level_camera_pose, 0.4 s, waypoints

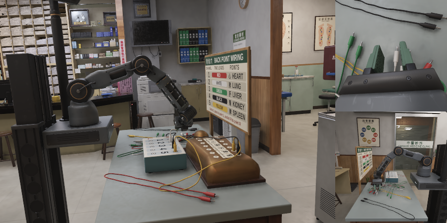R 55 339 1466, -20 55 81, 97 1 23, 36. Base. Camera 390, -1 16 99, 100 6 0
R514585616480555581597501523036 B500500500

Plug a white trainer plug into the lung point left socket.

R515586619495551586600501506021
